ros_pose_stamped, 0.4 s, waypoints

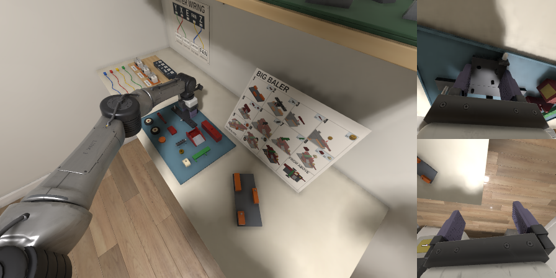R 317 -317 318, 0 0 -100, 0 -100 0, 94. L 670 461 18, 0 0 -100, -23 -97 0, 55. Base. Head 34 54. Camera 221 41 603, 49 33 -81, 55 -83 0
right_pose: {position: {x: 0.3170, y: -0.3172, z: 0.3180}, orientation: {x: -1.000, y: 0.000, z: 0.000, w: 0.000}}
right_gripper: {position: 0.0940}
left_pose: {position: {x: 0.6705, y: 0.4613, z: 0.0179}, orientation: {x: -0.993, y: 0.117, z: -0.002, w: 0.001}}
left_gripper: {position: 0.0549}
base: {forward: 0.0000, left: 0.0000, turn_left: 0.000}
head: {pan: 0.587, tilt: 0.941}

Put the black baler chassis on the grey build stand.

left_pose: {position: {x: 0.6639, y: 0.4481, z: 0.0536}, orientation: {x: -0.993, y: 0.121, z: -0.002, w: 0.001}}
left_gripper: {position: 0.0450}
base: {forward: 0.0000, left: -0.0001, turn_left: 0.000}
